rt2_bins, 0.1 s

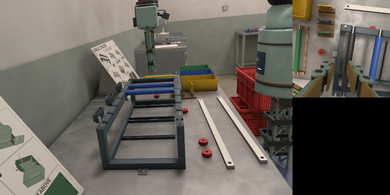R 695 326 175, 0 1 -100, 0 100 1, 32. Base. Camera 599 1302 372, 13 -94 -32, -99 -10 -9

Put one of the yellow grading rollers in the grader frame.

0 129 109 126 128 128 128 209 128 128 128
